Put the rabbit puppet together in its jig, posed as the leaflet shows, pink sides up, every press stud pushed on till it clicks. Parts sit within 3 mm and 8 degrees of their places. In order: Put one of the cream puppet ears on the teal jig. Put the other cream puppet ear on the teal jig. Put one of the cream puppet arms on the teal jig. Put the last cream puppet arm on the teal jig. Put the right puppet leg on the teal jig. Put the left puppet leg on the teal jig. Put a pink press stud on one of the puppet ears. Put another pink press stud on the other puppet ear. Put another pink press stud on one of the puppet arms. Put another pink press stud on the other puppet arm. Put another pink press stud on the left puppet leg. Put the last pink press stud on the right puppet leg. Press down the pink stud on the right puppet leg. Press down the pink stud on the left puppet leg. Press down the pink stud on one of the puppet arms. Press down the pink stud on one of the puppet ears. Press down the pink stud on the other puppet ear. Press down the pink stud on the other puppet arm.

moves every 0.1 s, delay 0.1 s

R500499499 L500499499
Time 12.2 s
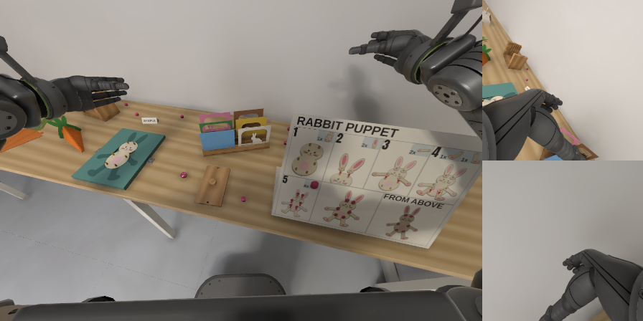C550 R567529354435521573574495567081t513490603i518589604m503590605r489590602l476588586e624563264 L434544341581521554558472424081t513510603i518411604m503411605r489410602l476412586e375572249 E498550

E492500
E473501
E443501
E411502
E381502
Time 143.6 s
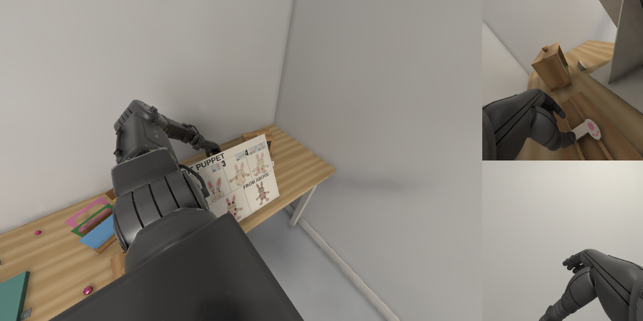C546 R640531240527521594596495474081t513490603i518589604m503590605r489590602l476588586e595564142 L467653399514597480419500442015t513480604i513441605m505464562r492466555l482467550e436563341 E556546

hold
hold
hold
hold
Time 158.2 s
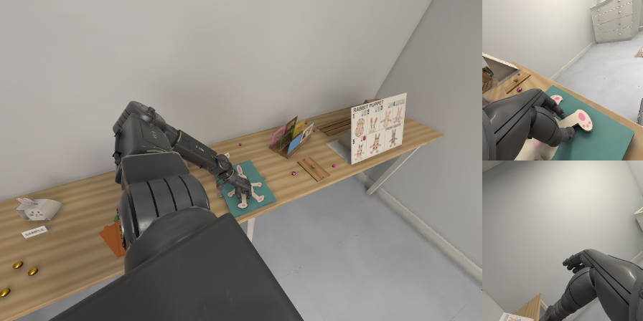C546 R640531240527521594596495474081t513490603i518589604m503590605r489590602l476588586e594564142 L503661346502597476400500493007t515474604i514447605m505462553r491464547l482465543e434562341 E556546

hold
hold
L499500500499500499500
L499499500497500499500
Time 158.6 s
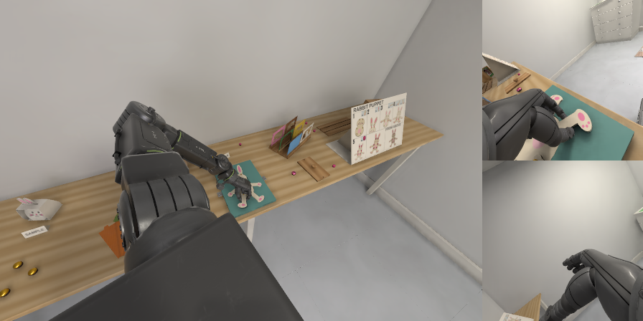C546 R640531240527521594596495474081t513490603i518589604m503590605r489590602l476588586e594564142 L503661346502597476400500493007t514474604i514447605m505462553r491464547l482465543e434562341 E556546

L499499500496500499500
L500499500495500499500
L500499500
L499499501
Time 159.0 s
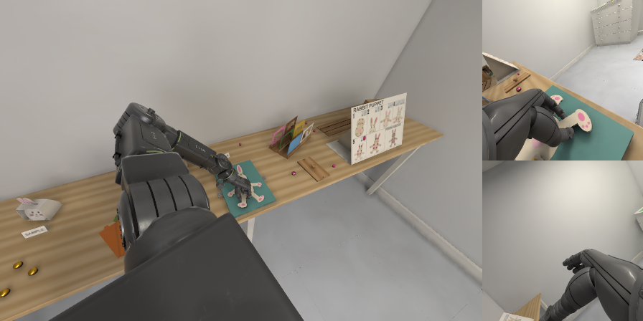C546 R640531240527521594596495474081t513490603i518589604m503590605r489590602l476588586e594564142 L503661346502596472400501493007t513474604i514447605m505462553r491464547l482465543e434563340 E556546

L498499500
L498499499
L499499498
L500499497
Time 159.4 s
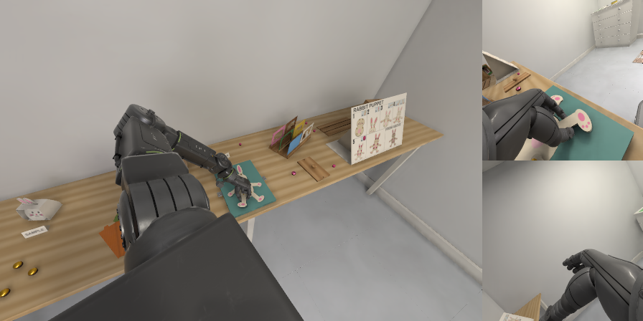C546 R640531240527521594596495474081t513490603i518589604m503590605r489590602l476588586e594564142 L503661346503596471400501493007t513474604i514447605m505462553r491464547l482465543e434564340 E556546

L501499498
L501500499
L500500500
L499499501
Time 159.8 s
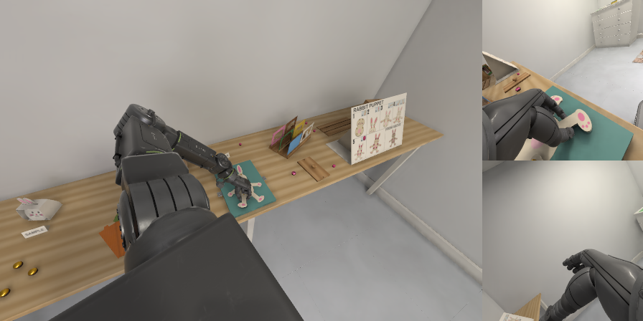C546 R640531240527521594596495474081t513490603i518589604m503590605r489590602l476588586e594564142 L503661346503596471400501493007t513474604i514447605m505462553r491464547l482465543e434564340 E556546

hold
L499499499
Lt503485495
hold
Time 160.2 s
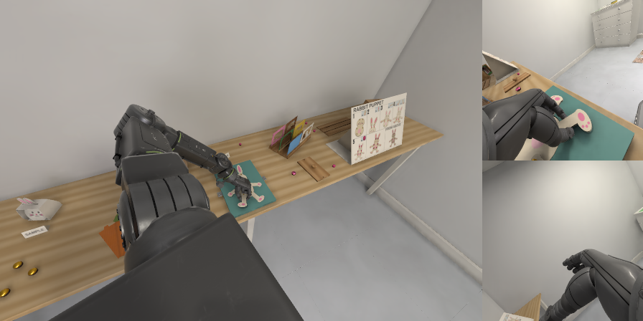C546 R640531240527521594596495474081t513490603i518589604m503590605r489590602l476588586e594564142 L503661346503596471400501493007t513474604i514447605m505462553r491464547l482465543e434564340 E556546

hold
hold
hold
L499500499
hold
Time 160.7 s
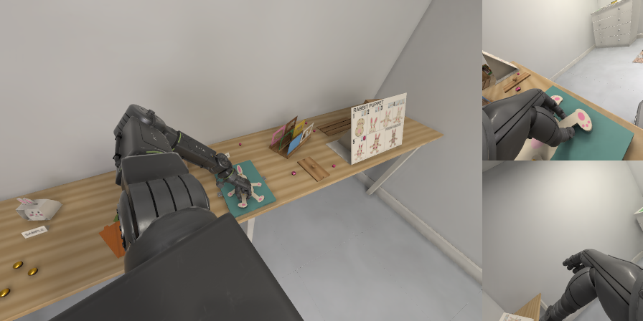C546 R640531240527521594596495474081t513490603i518589604m503590605r489590602l476588586e594564142 L503661346503596471400501493007t514474604i514447605m505462553r491464547l482465543e434564340 E556546

hold
hold
hold
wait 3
Lt500492498i500508498
